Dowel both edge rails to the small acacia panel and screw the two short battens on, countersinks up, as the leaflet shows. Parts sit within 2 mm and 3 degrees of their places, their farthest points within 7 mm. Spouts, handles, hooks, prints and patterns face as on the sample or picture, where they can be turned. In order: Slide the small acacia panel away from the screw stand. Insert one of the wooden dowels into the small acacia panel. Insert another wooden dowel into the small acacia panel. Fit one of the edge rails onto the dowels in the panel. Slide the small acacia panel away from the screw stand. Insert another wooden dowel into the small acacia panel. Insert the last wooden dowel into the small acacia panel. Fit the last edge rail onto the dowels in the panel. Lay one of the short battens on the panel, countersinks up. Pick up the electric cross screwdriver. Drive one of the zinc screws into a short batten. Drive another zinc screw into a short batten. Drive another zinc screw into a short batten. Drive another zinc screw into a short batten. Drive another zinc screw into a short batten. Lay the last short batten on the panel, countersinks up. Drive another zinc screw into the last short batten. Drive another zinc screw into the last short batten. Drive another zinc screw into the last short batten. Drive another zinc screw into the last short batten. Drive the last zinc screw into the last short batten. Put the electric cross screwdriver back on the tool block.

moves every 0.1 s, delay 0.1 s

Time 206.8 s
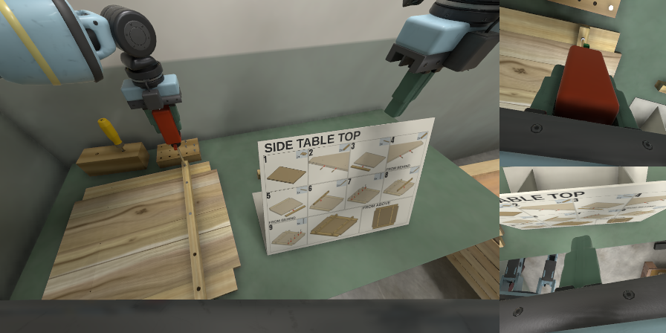C550 R562546319500600500594500534000e620514274 L447578351500600501597500526042e398519291 E500550

hold
hold
L500510500
hold
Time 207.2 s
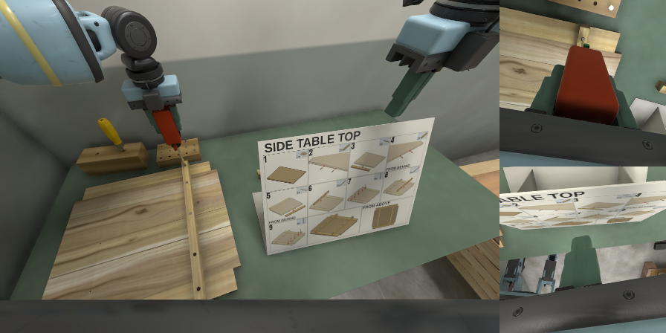C550 R562546319500600500594500534000e620514274 L447579351500600501597500526042e398519291 E500550

L500510500
hold
L500510500
L500510500
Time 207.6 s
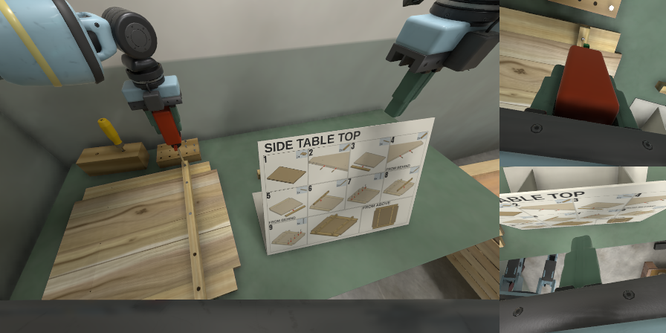C550 R562546319500600500594500534000e620514274 L447579351499600501596500526042e398520291 E500550

L500511500
hold
hold
L500511500
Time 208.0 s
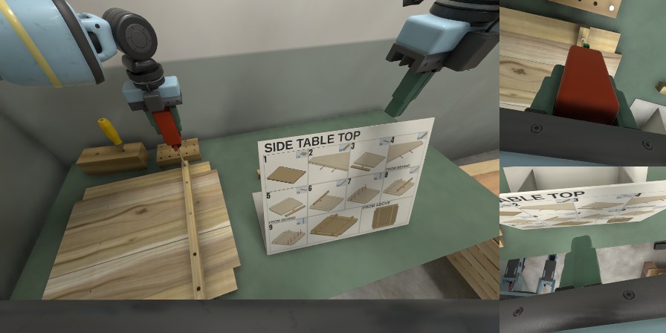C550 R562546319500600500594500534000e620514274 L447579351499600501596500526042e398520291 E500550

hold
L500511500
hold
L500511501
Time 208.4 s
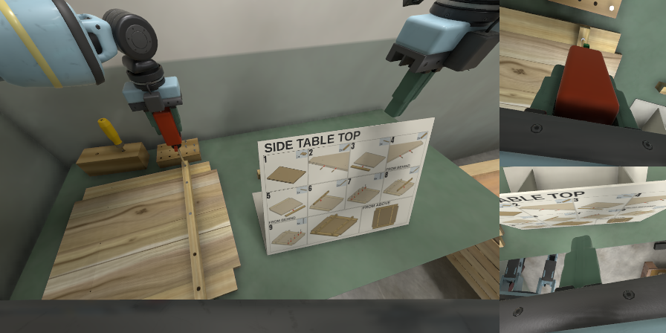C550 R562546319500600500594500534000e620514274 L447580351499600501596500526042e398520291 E500550

hold
L500511500
hold
hold
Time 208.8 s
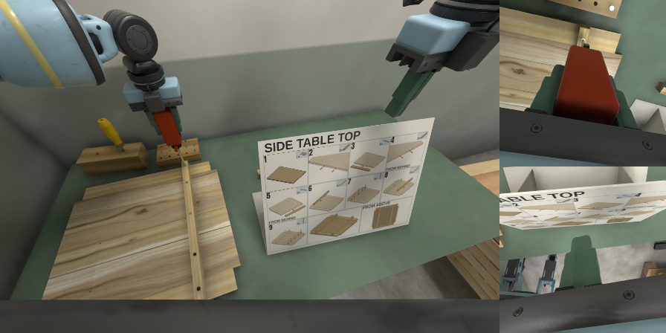C550 R562546319500600500594500534000e620514274 L447580351499600501596500527042e398520291 E500550

hold
hold
hold
hold
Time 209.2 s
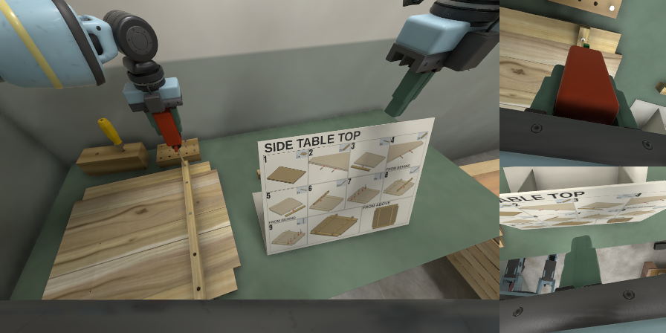C550 R562546319500600500594500534000e620514274 L447580351499600501596500527042e398520291 E500550

hold
hold
hold
hold
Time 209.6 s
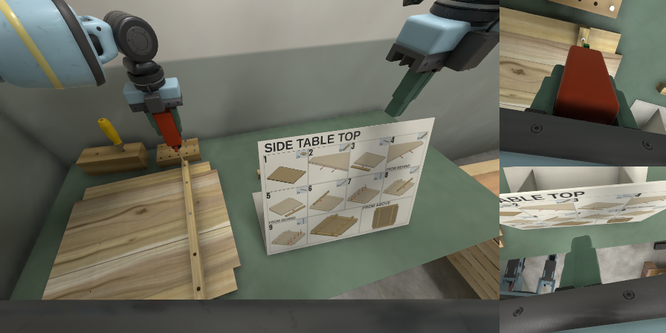C550 R562546319500600500594500534000e620514274 L447580351500600501596500527042e398520291 E500550

hold
L500500500e500497499
L499491501500501500500e501492498
L497481503500497500500
L494477506502493500500
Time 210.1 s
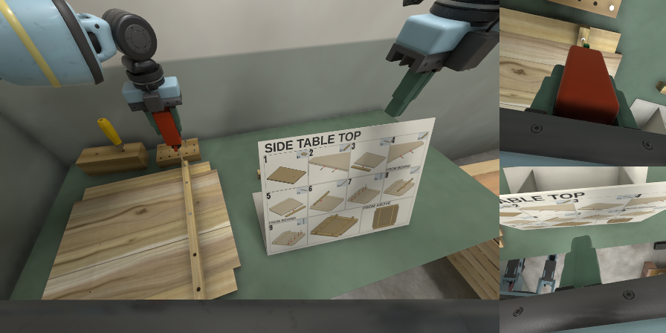C550 R562546319500600500594500534000e620514273 L447579351500600500597500526042e398519290 E500550

L490484510503488501500
L486493514504484501500
L485498516505483500500
L484498516505482500500
